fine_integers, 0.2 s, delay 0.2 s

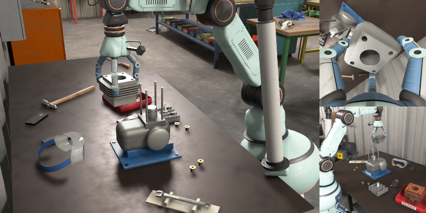R 376 365 319, 0 0 -100, 63 78 0, 117, tips 0 -62 148, 60 33 147, -60 33 147. Base. Camera -109 1301 711, 32 -85 -41, -94 -35 0
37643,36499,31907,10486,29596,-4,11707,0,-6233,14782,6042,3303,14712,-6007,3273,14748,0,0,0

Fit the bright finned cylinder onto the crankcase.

37834,28979,33818,12482,28804,-118,10227,0,-2966,14457,1226,730,14071,-1208,762,14133,-2,4,0
